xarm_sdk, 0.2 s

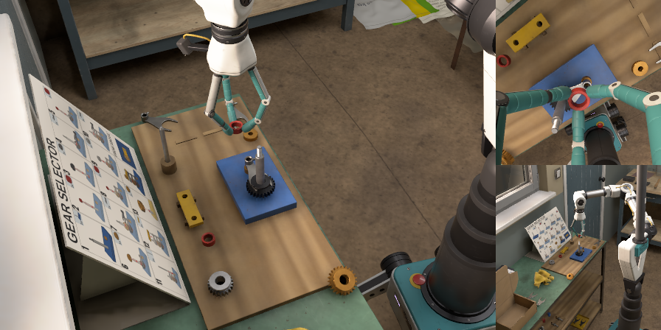R 544 -128 172, 1 0 -100, -83 -56 -1, 21, tips 0 -16 199, 15 8 199, -15 9 198. Base. Camera 675 654 911, -13 -67 -73, -97 23 -4
arm.set_servo_cartesian([543.7, -128.3, 172.3, -179.7, -0.3, -56.2])
arm.set_gripper_position(100)
arm.move_thumb(0.0, -15.8, 198.5)
arm.move_index(14.7, 8.5, 199.0)
arm.move_middle(-15.0, 8.7, 198.5)
base.move(0.0, 0.0, 0.0)

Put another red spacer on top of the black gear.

arm.set_servo_cartesian([530.3, -106.1, 191.8, -179.9, 0.0, -56.2])
arm.set_gripper_position(27)
arm.move_thumb(0.0, -6.4, 195.5)
arm.move_index(2.3, 0.1, 194.1)
arm.move_middle(-3.2, 1.3, 194.2)
base.move(0.0, 0.1, 0.0)
